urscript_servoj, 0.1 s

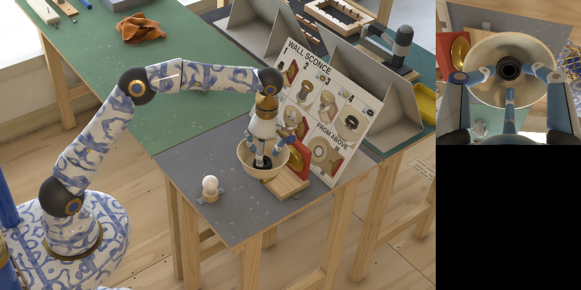R joints -9 44 -47 66 30 83 169, 593 -148 165, 0 0 -100, -93 38 0, 53, tips 0 -33 146, 32 17 147, -26 20 146. Torso joints 440. Base. Camera -164 -1002 1266, 42 60 -69, 82 -58 0
servoj([-0.1556, 0.7601, -0.8153, 1.1446, 0.5319, 1.4428, 2.9503])
rq_move(161)
set_thumb([0.000, -0.033, 0.146])
set_index([0.032, 0.017, 0.147])
set_middle([-0.026, 0.020, 0.146])
set_torso([0.440])
set_base([0.000, 0.000, 0.0000])

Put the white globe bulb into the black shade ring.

servoj([-0.1217, 0.7130, -0.7623, 1.0747, 0.4706, 1.5179, 2.6820])
rq_move(134)
set_thumb([0.000, -0.041, 0.146])
set_index([0.037, 0.021, 0.147])
set_middle([-0.036, 0.021, 0.146])
